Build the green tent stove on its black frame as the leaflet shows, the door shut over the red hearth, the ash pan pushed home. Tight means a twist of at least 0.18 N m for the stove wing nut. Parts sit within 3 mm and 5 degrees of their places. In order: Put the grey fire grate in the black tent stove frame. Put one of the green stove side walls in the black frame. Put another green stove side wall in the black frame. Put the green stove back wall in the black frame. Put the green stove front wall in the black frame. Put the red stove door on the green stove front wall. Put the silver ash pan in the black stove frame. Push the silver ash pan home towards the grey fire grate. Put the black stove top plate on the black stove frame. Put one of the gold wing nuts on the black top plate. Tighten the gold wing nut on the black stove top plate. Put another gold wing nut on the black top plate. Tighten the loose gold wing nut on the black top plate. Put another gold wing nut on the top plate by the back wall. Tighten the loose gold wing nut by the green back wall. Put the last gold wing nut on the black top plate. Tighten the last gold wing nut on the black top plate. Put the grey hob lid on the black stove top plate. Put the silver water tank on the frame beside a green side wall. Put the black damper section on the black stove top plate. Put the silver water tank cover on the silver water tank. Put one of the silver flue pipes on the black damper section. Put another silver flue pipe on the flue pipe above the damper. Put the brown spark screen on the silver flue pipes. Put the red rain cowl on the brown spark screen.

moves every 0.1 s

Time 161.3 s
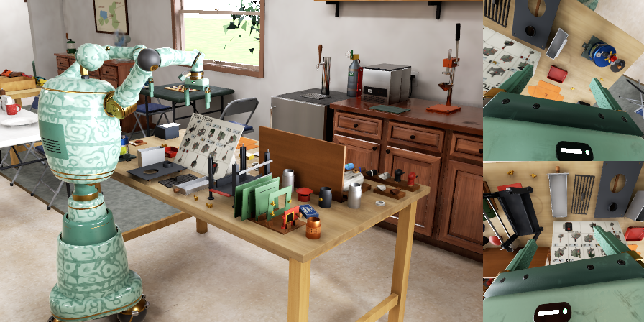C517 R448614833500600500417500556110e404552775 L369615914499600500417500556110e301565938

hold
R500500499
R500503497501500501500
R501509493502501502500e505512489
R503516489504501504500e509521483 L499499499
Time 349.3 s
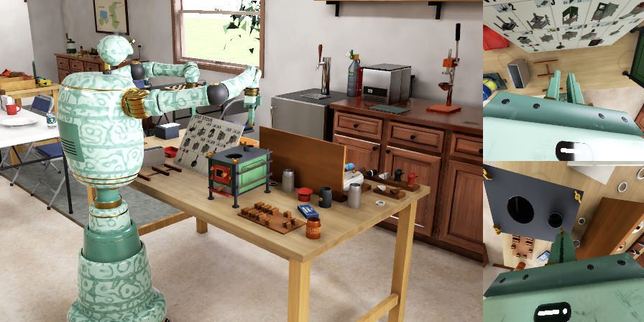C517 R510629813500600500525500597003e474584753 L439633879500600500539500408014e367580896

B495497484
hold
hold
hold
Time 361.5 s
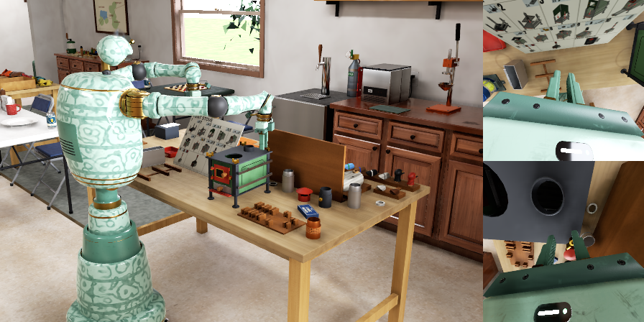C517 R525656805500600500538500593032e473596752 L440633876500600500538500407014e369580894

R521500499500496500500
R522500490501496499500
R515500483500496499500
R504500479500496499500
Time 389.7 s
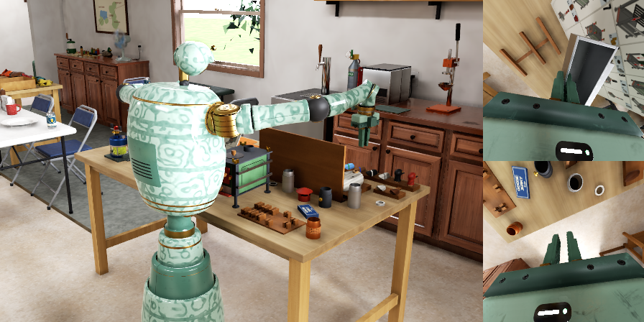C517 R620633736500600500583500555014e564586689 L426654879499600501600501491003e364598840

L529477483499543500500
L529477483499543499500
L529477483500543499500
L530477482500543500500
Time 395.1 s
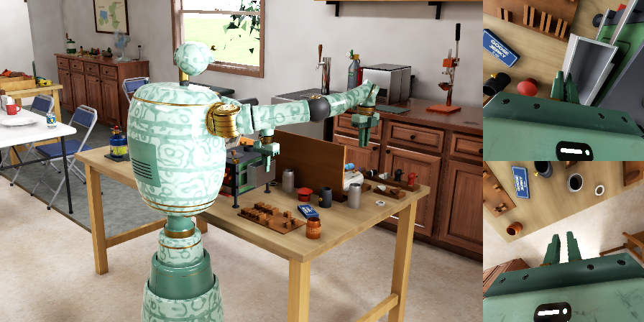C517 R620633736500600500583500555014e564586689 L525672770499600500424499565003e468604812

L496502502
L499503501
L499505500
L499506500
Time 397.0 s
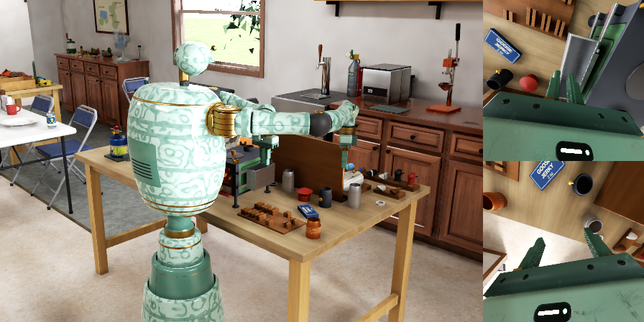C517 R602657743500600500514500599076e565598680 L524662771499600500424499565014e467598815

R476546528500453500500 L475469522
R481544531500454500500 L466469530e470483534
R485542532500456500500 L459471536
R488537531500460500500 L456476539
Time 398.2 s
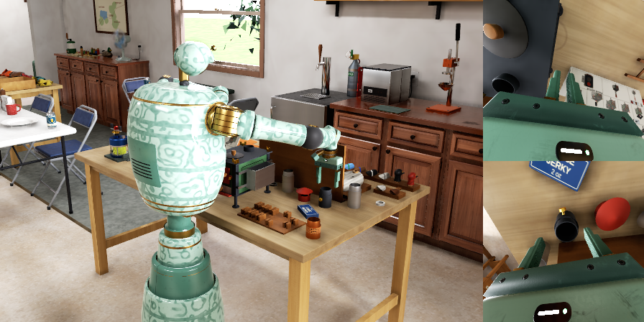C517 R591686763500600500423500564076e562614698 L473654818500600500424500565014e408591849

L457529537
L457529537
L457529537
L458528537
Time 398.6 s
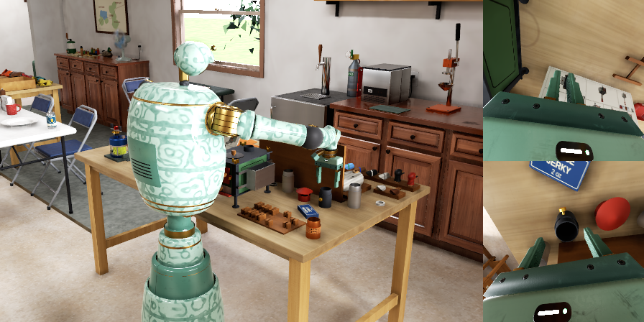C517 R591685763500600500423500564076e562614698 L455667834500600500424500565014e385596848

L461526534
L465523530
L474517522
L483511515
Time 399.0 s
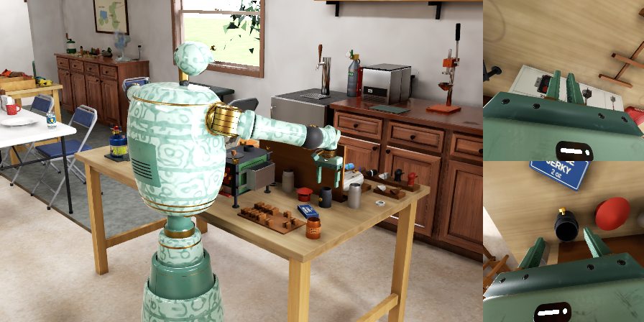C517 R591685763500600500424500564076e562614698 L441676847499600500424500565014e372599843

L492505507
hold
hold
hold
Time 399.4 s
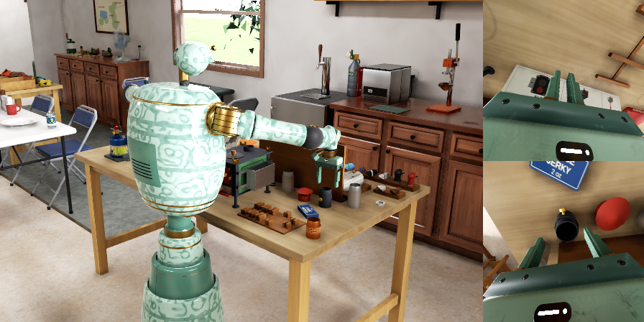C517 R591685763500600500424500564076e562614698 L439678849499600500424499565014e371599843

hold
R498505501
R497511503
R497520503
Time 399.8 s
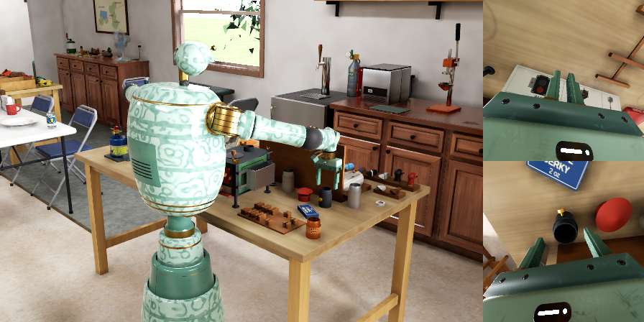C517 R590689764500600500424500564076e561615699 L439678849499600500424499565014e371599843

R497525502
R498526501
R499524500
R500519500
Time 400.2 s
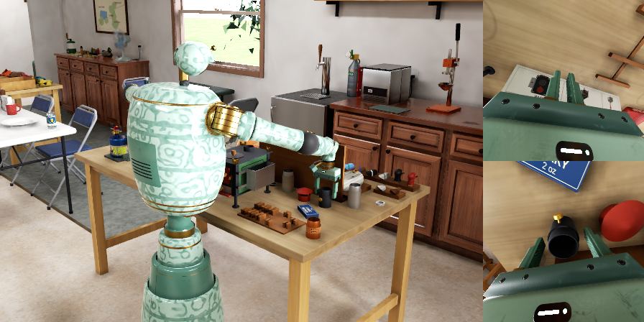C517 R590700765500600500424500564076e559621703 L439678849499600500424499565014e371599843

R500513500
R500506500
hold
hold
hold
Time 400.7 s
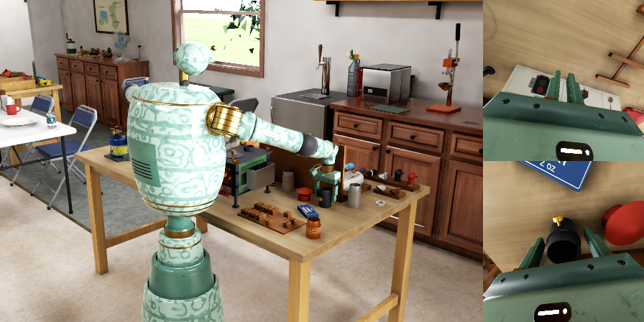C517 R590702765500600500424500564076e558623704 L439678849499600500424499565014e371599843

R500499499500500500460
R500499499500500500460
R500500500500500500460
R500500500500500500490
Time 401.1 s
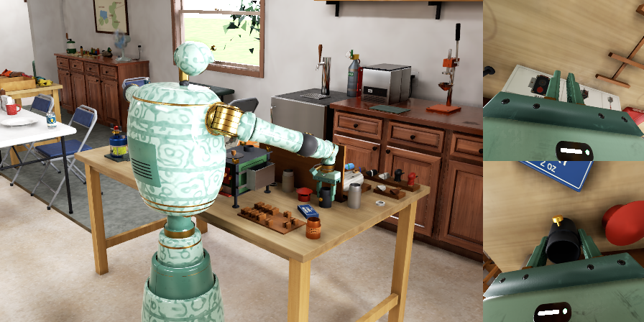C517 R590702765500600500424500564055e558623704 L439678849499600500424499565014e371599843

R499500500500500500490
R499500500500500500490
R499495500
R500487500
R498477501
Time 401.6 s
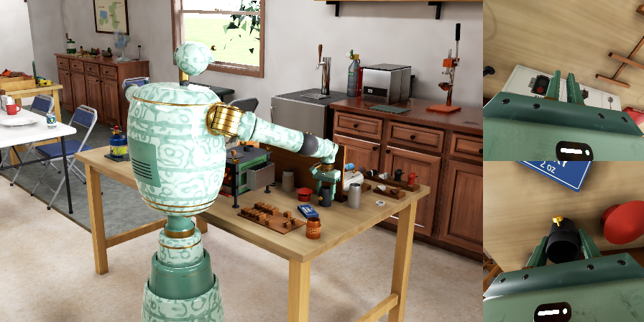C517 R590700765500600500424500564055e559622703 L439678849499600500424499565014e371599843

R493469503
R485462508
R475456514
R468453518
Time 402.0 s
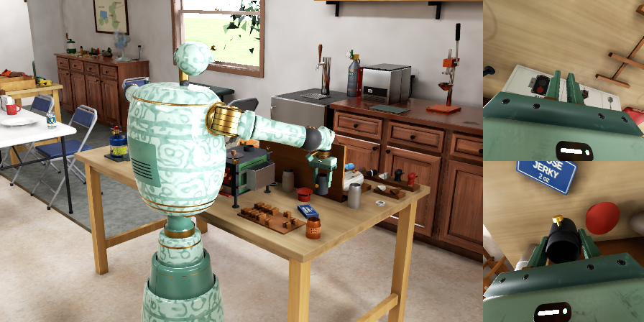C517 R584685768501600500424500564055e561615700 L439678849499600500424499565014e371599843

R465451520e504473508
R464450521
R463450521
R461453522
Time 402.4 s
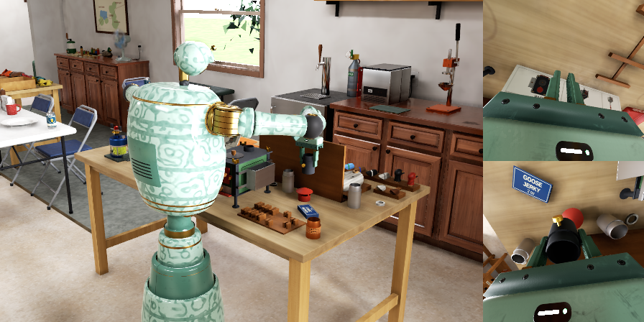C517 R570664776501600500424500565055e562604704 L439678849499600500424499565014e371599843

R459456524
R457460525
R454465526
R451471528
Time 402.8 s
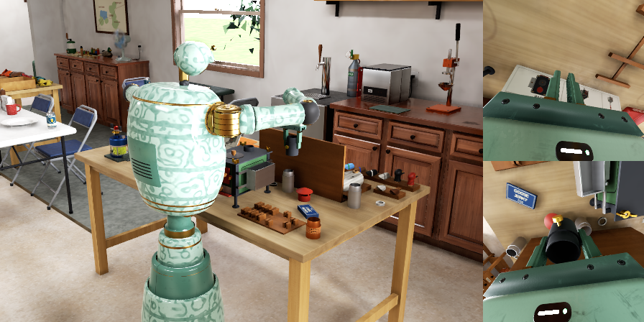C517 R551647787500600500424501564055e559593714 L439678849499600500424499565014e371599843

R449477529
R446483531
R446491531
R448497530
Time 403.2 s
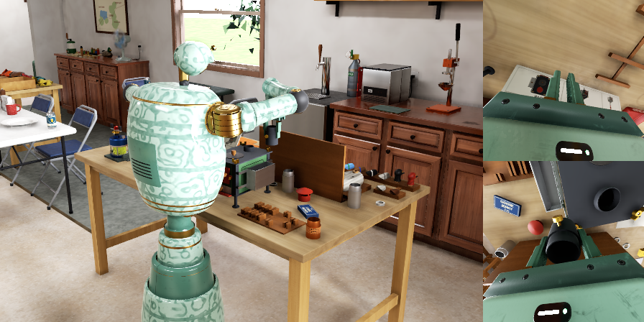C517 R529641800500600499424501564055e550586730 L439678849499600500424499565014e371599843

R452500527
R461501522
R473501515
R485501508
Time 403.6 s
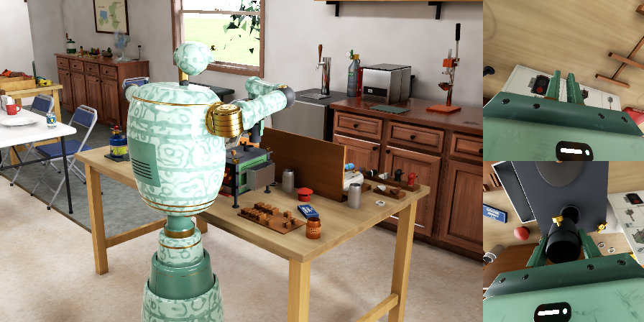C517 R512641810500600499424501564055e540585742 L439678849499600500424499565014e371599843

R494501503
R499500500
hold
hold
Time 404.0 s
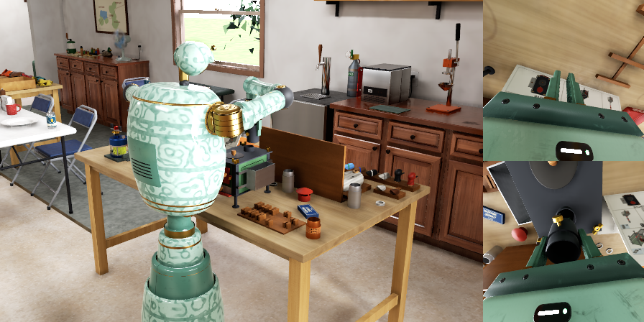C517 R511641810500600500423500564055e539585743 L439678849499600500424499565014e371599843

hold
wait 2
R496502498
R491505496
R489507495
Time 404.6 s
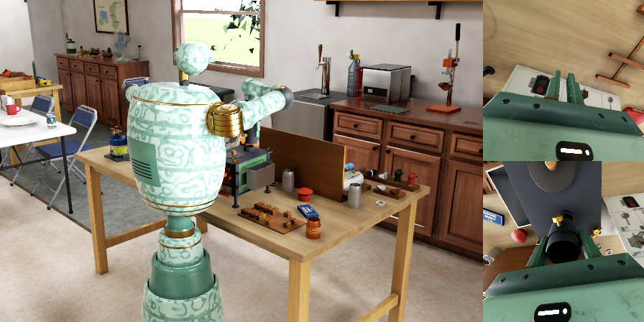C517 R509643809500600500423500564055e539586743 L439678849499600500424499565014e371599843

R490507496500499500500
R494508498
R497509499
R499510499
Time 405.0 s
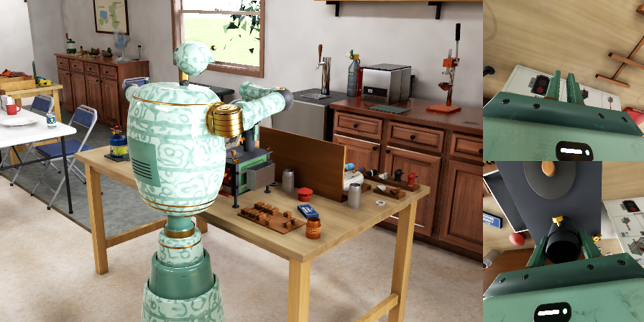C517 R507647809500600500423500564055e539588743 L439678849499600500424499565014e371599843

R500511499
R500512499
R500511500
R500507500
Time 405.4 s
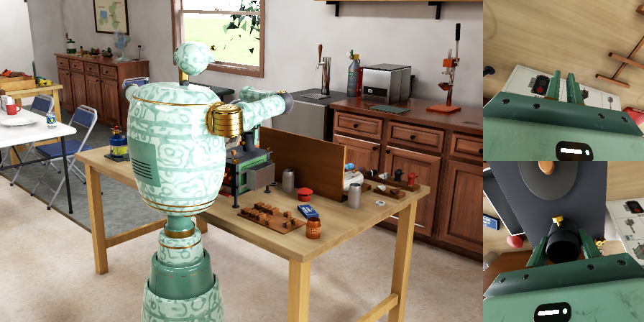C517 R507652809500600500423500564055e539591743 L439678849499600500424499565014e371599843

hold
hold
R500500499
R500500498
hold
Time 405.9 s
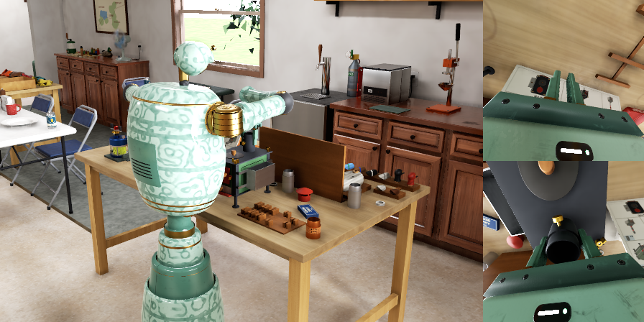C517 R507652808500600500423500564055e539591743 L439678849499600500424499565014e371599843

hold
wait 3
R500501499501500500511 L503493498500498500500
R500499499 L506484497500495500500
R500491499 L510473494500492500500
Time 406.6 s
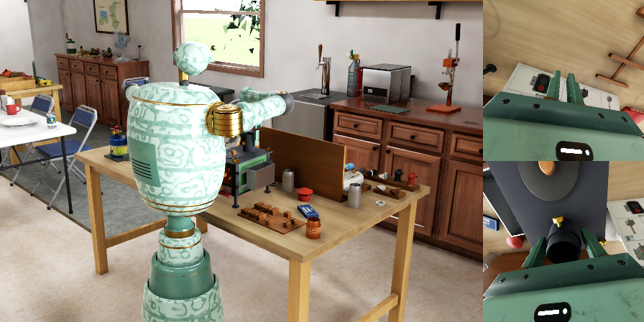C517 R507652808500600500423500564066e540591743 L441675848499600500422499562014e371599843

R500481500 L513463492500488500500
R499472500 L517454490500485500500
R500466499 L519448489500484500500
R504470494500502500500e503482494 L520446487500484500500
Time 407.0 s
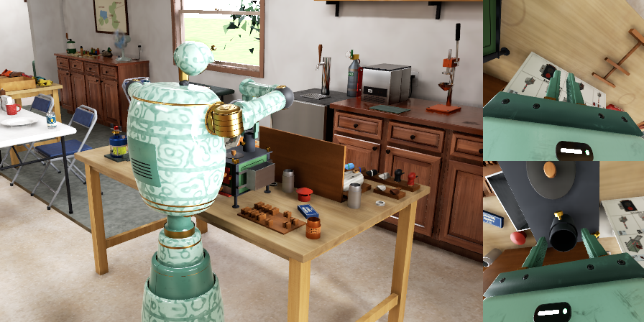C517 R506641808500600501423500564066e539584742 L447656844499600500411499545014e375594845

R510477487500504500500e509486489 L521446488500483499500
R519487474499508500500e520490477 L519450489500484500500
R528494463499511500500 L516458490500486500500
R535503454500514500500 L512469492500490500500
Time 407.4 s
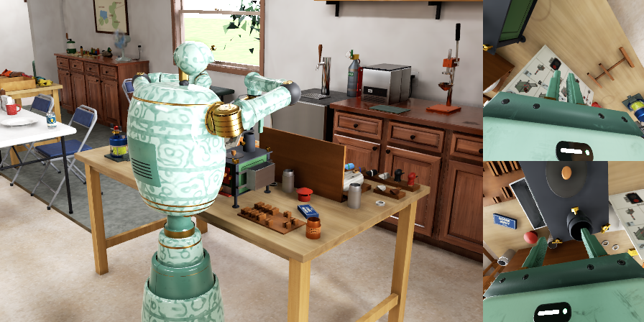C517 R514635799500600500430500572066e547580733 L455636840500600501403500524014e382586846

R539509449500516500500 L508479495499494500500
R538518449499517500500 L504490497499497500500
R535525452499516500500 L501497499
R532530456499515500500e521520452
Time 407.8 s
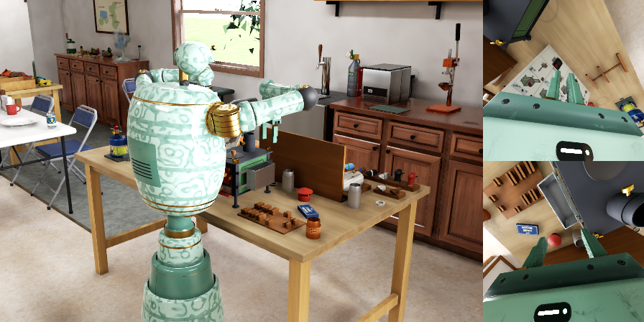C517 R530642778500600501449500586066e559581711 L457630838500600500402500518014e385584847

R528529463499514500500
R521523472499511500500
R513515482500507500500
R506507491
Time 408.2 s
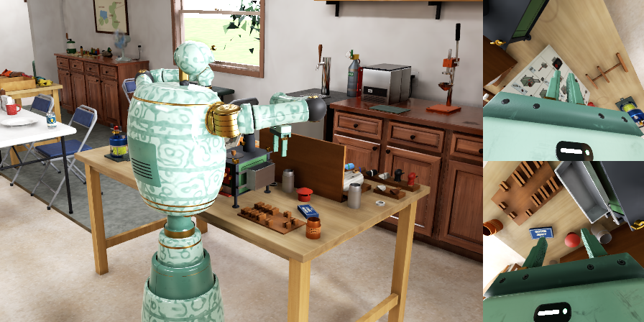C517 R539651766500600501463499593066e564588697 L457630838500600500402500518014e385584847

hold
L500499500
hold
hold
B499499502
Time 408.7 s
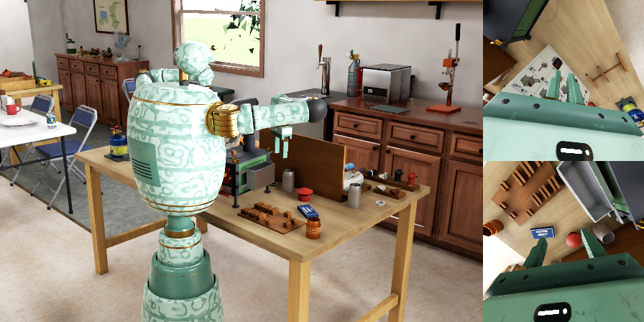C517 R540652765500600500464500593066e564588696 L457630838500600500402500518014e385584847

B497497504
B495495507
B492493510
B490490513
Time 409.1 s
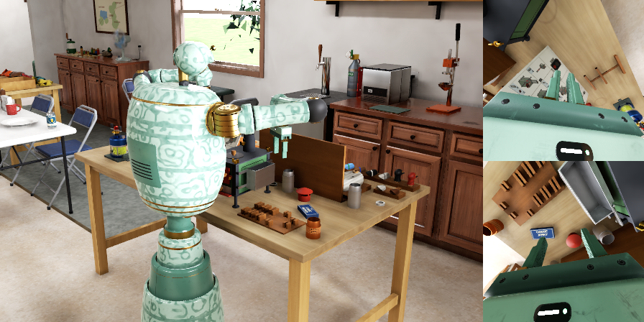C517 R539652764500600500462500592066e564588696 L455630836500600500401500516014e382584843

B488488516
B486486519
B484484522
B482482525
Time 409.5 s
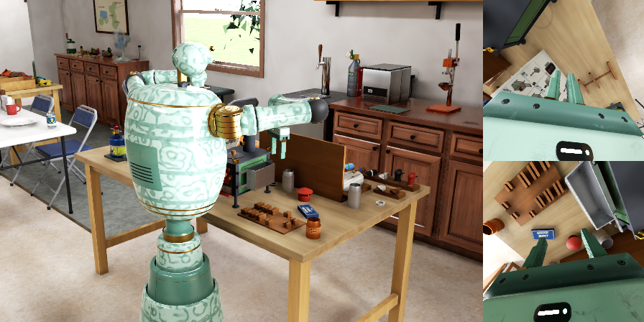C517 R536652762500600500457500590066e565588695 L448630829500600500401500511014e376584832

B480480527
B478478530
B477476532
B475474535
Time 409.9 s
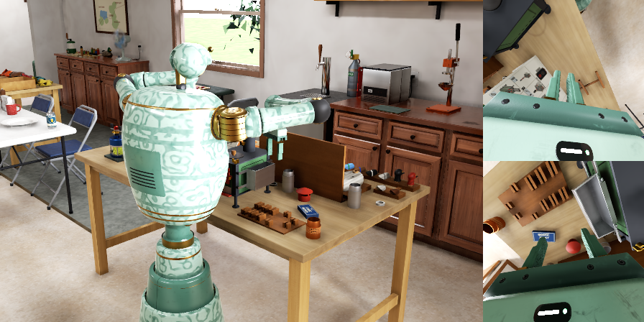C517 R532652757500600500449500586066e567588694 L439630816500600500400500502014e366584813

B473472538
B471471539
B470469541
B469468543
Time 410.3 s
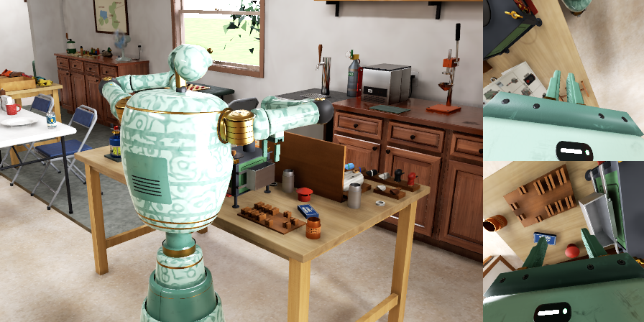C517 R527652751500600500439500580066e570588692 L428630799500600500400500490014e356584787

B467466546
B466464548
B465463549
B464462551
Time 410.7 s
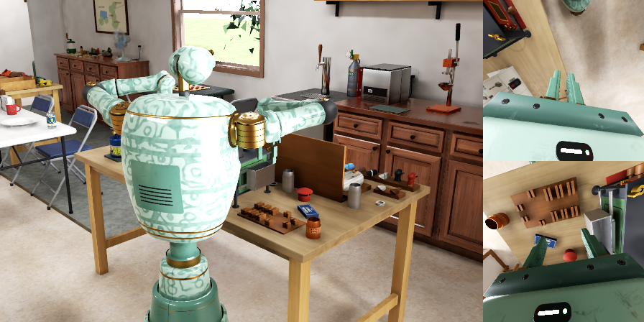C517 R523652743500600500429500570066e573588690 L418630777500600500403500477014e348584755

B462461553
B462459554
B461459554
B461458555
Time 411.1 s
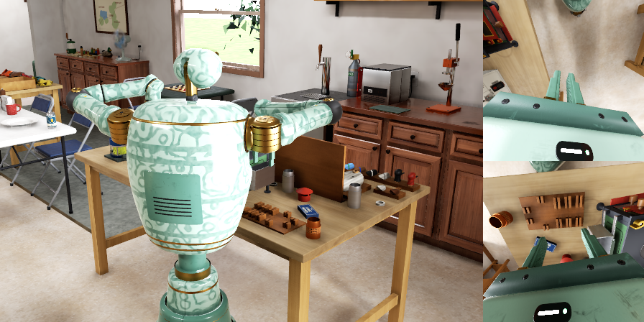C517 R519652733500600500419500558066e577588689 L410630749500600500408500461014e345584717

B460458556
B459456558
B459456558
B459456559
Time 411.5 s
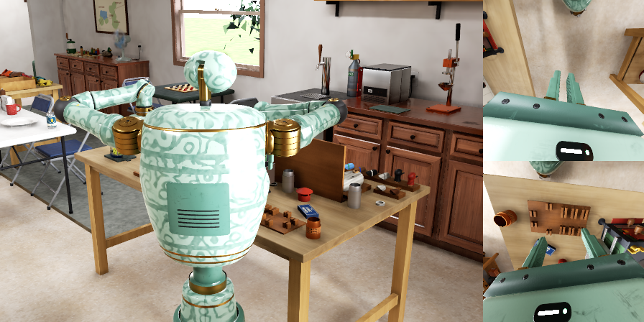C517 R517652722500600500410500544066e582588688 L407630720500600500416500446014e348584677

B458456558
B458455559
B458455559
B459456558
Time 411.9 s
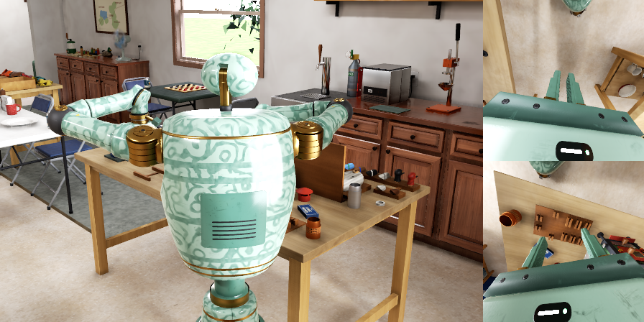C517 R517652710500600500404500527066e586588688 L409630689500600500426500433014e358584636

B459457557
B460457557
B460458557
B461458555
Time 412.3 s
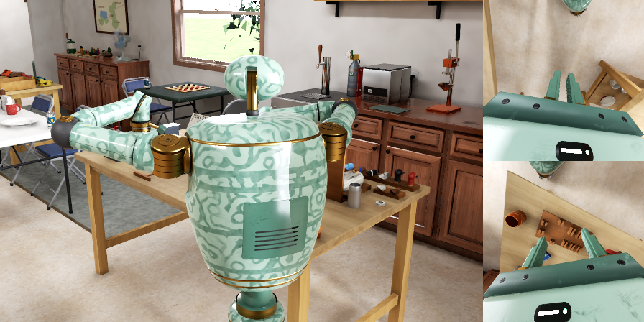C517 R519652699500600500401500510066e591588689 L416630659500600500439500421014e375584599

B461459554
B462460554
B462460553
B463461551
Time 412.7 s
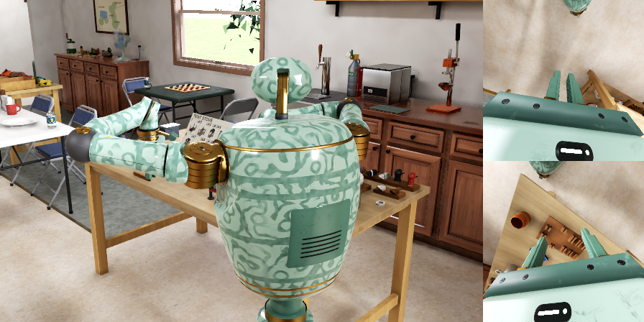C517 R522652689500600500400500494066e595588691 L427630633500600500452500412014e396584567

B465463549
B467465548
B467465547
B468467544
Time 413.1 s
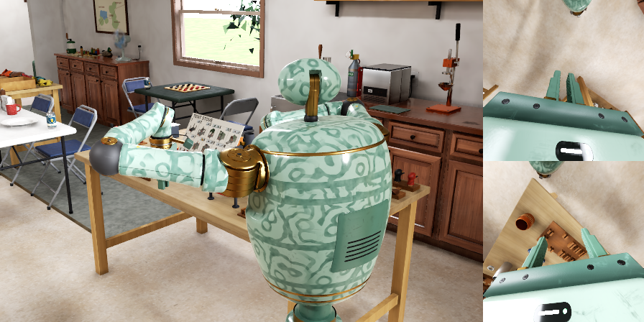C517 R526652680500600500402500480066e598588693 L440630612500600500465500406014e419584542

B470469541
B471470540
B472472538
B474474535
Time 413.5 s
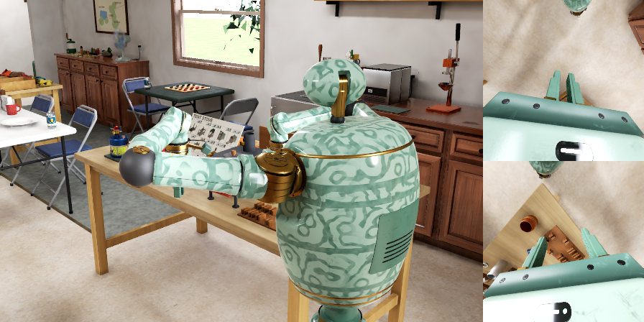C517 R531652674500600500405500469066e601588694 L453630595500600500477500403014e441584524

B476476533
B479478530
B480479528
L500500500 B482482525
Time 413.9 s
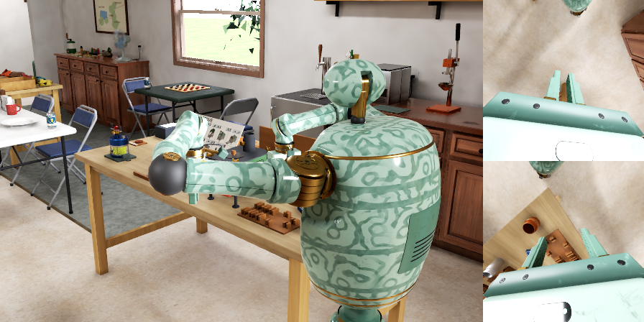C517 R535652669500600500408500460066e603588696 L465630584500600500486500401014e459584512

B483484523
B486486519
B488487516
B490490514
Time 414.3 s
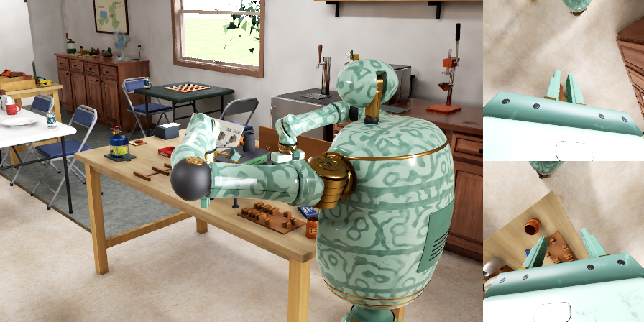C517 R538652666500600500411500455066e604588697 L473630577500600500492500400014e471584504

B492493511
B494495508
B496496504
hold
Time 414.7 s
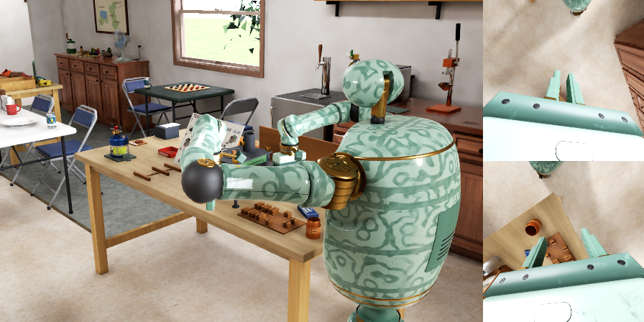C517 R539652665500600500412500453066e604588698 L476630574500600500494500400014e477584502

hold
hold
hold
hold
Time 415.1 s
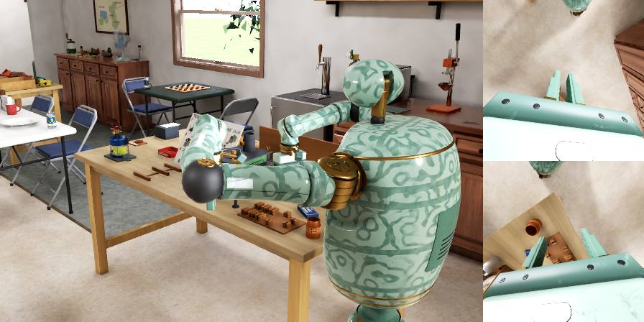C517 R539652665500600500412500453066e604588698 L476630574500600500494500400014e477584502

hold
hold
hold
hold
B500499500
